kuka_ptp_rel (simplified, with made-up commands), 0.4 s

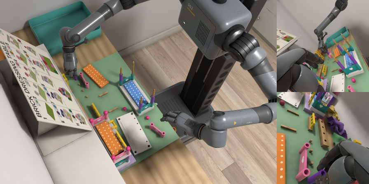R joints 43 42 -39 61 88 -60 -57, 658 -256 70, 0 0 -100, 45 89 0, 8, tips 17 34 124, 25 59 125, 6 59 125, -13 40 64. L joints -26 60 26 126 115 -69 -58, 396 308 247, 13 -32 -94, -36 87 -35, 96, tips 17 13 122, 29 -106 123, 6 -107 125, -18 -107 121. Torso joints 709. Base. Camera 860 647 1415, -29 -41 -86, -87 49 6

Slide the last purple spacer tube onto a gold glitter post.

R: PTP_REL {A1 0.10, A2 2.56, A3 0.96, A4 4.65, A5 0.29, A6 -2.60, A7 1.99}
R: GRIP(0.0)
R: SET_index({index_x 0.1, index_y -1.3, index_z -0.6})
R: SET_middle({middle_x 0.0, middle_y -1.0, middle_z -0.9})
R: SET_ring({ring_x -0.1, ring_y 0.1, ring_z -3.7})
